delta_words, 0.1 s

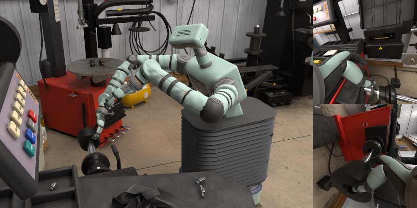R -330 790 1362, -57 79 -23, 35 -2 -94, 64, tips 14 4 104, 18 80 105, 4 80 105. L -172 477 1065, -49 83 28, 57 6 82, 46, tips 13 -10 105, 18 -68 105, 4 -68 106. Camera 1403, 0 41 91, 100 -1 0

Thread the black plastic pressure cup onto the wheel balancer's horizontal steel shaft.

R right 9 up 2 near 26 tipaway 0 close 14t501543489i500472498m500483498 L right 0 open 1t500500500i500500500m500500500
